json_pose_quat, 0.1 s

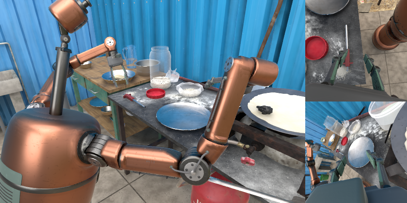R 571 -572 1063, 58 60 -55, 35 -79 -50, 77. L 689 87 940, -15 -37 -92, -78 61 -11, 63. Camera -232 -783 1403, 74 50 -44, 55 -84 -4
{"right": {"position": [0.571, -0.572, 1.063], "rotation": [0.315, -0.877, -0.074, -0.355], "gripper": 0.077}, "left": {"position": [0.689, 0.087, 0.940], "rotation": [0.152, 0.420, -0.884, 0.137], "gripper": 0.063}}

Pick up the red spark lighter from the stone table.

{"right": {"position": [0.508, -0.607, 1.065], "rotation": [0.321, -0.839, -0.038, -0.437]}, "left": {"position": [0.729, 0.111, 0.921], "rotation": [0.184, 0.482, -0.843, 0.151]}}
